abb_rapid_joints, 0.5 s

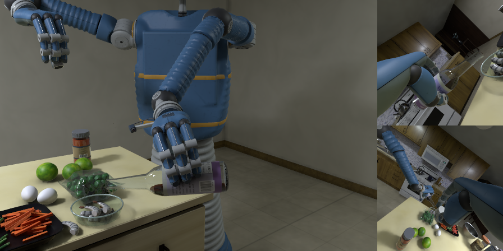R joints 147 66 35 103 -30 -32 -47, 694 -341 375, 28 32 -91, 60 68 42, 22, tips 27 52 197, 37 99 199, 7 100 199, -22 95 194. L joints 102 -12 17 54 54 48 -64, 1030 112 105, 52 34 -78, -82 -7 -57, 68, tips 27 -26 198, 37 -118 199, 7 -121 200, -22 -119 194. Torso joints 382. Camera 1937 237 489, -96 -11 -25, -11 99 0
T_ROB_R: MoveAbsJ [147.0,66.1,35.5,103.1,-30.3,-31.8,-47.2], vmax, fine, tool0;
T_ROB_R: g_MoveTo 21.8;
T_ROB_R: Set_thumb [27.1,51.9,197.4];
T_ROB_R: Set_index [37.3,99.4,199.4];
T_ROB_R: Set_middle [6.7,99.7,199.1];
T_ROB_R: Set_ring [-21.7,94.8,193.7];
T_ROB_L: MoveAbsJ [102.0,-12.1,17.5,54.3,53.6,47.7,-63.5], vmax, fine, tool0;
T_ROB_L: g_MoveTo 68.1;
T_ROB_L: Set_thumb [27.5,-25.7,198.0];
T_ROB_L: Set_index [36.7,-118.4,199.4];
T_ROB_L: Set_middle [6.8,-120.9,199.8];
T_ROB_L: Set_ring [-21.9,-119.4,193.7];
Set_torso [382.2];

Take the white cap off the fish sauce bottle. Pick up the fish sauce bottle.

T_ROB_R: g_MoveTo 6.7;
T_ROB_R: Set_thumb [29.7,69.8,192.0];
T_ROB_R: Set_index [36.5,86.6,195.3];
T_ROB_R: Set_middle [7.3,91.9,196.3];
T_ROB_R: Set_ring [-21.7,94.7,193.7];
T_ROB_L: MoveAbsJ [102.2,-12.8,17.3,53.9,54.9,48.4,-66.2], vmax, fine, tool0;
T_ROB_L: g_MoveTo 53.3;
T_ROB_L: Set_thumb [28.4,-59.7,191.0];
T_ROB_L: Set_index [36.7,-98.4,195.4];
T_ROB_L: Set_middle [7.8,-108.9,196.8];
T_ROB_L: Set_ring [-21.4,-115.5,193.1];
